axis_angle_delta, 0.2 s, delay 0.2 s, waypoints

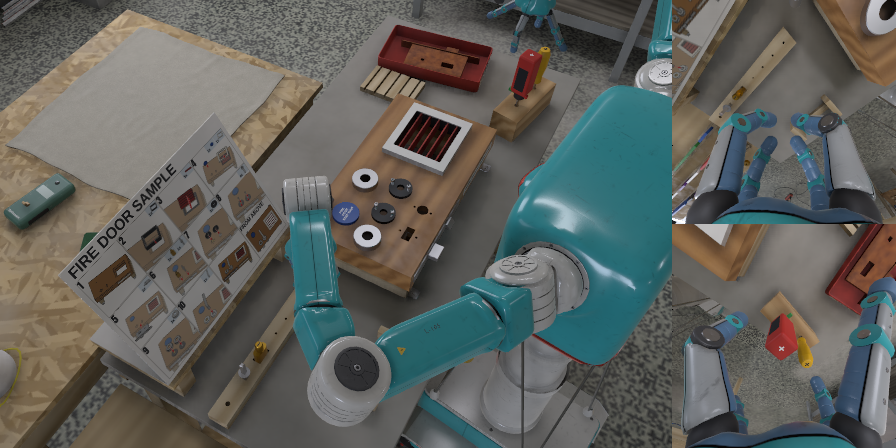R 372 -395 281, -1 1 -100, 0 -100 -1, 100, tips 0 -57 123, 96 0 109, 0 57 123, -90 0 114. L 370 381 239, -1 0 -100, 15 -99 0, 26, tips 0 20 123, 20 0 123, 0 -20 123, -19 0 123. Base. Camera -50 843 1229, 37 -47 -80, -79 -61 -1

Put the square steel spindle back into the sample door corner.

right position: 0.1 0.1 0.0; rotation: -0.29 0.11 -0.95 0.6; gripper: 10.0; thumb: 0.0 0.0 -0.1; index: 0.0 0.0 0.0; middle: 0.0 0.1 0.0; ring: -0.4 0.0 -0.4
left position: 2.1 8.0 -5.0; rotation: -0.20 -0.71 -0.68 0.7; gripper: 2.6; thumb: 0.0 0.0 0.0; index: 0.0 0.0 0.0; middle: 0.0 -0.1 0.0; ring: 0.0 0.0 0.0
base: 0.1 0.0 0.2
